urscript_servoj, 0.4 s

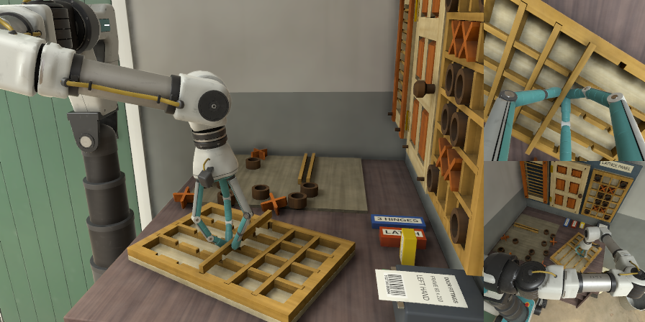R joints 89 80 -105 102 -94 67 51, 453 -406 46, 10 4 -99, -88 48 -7, 5, tips 0 -12 199, 6 6 197, -5 6 197. Torso joints 443. Base. Camera 600 -1120 458, -15 93 -32, 99 14 -4
servoj([1.5500, 1.3887, -1.8384, 1.7766, -1.6461, 1.1755, 0.8963])
rq_move(247)
set_thumb([0.000, -0.012, 0.199])
set_index([0.006, 0.006, 0.197])
set_middle([-0.005, 0.006, 0.197])
set_torso([0.443])
set_base([0.000, 0.000, 0.0000])

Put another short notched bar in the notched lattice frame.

servoj([1.5428, 1.3870, -1.8408, 1.7717, -1.6475, 1.1658, 0.8942])
rq_move(255)
set_thumb([0.000, -0.001, 0.195])
set_index([-0.001, 0.000, 0.194])
set_middle([0.001, -0.002, 0.194])
set_base([0.000, 0.000, 0.0002])
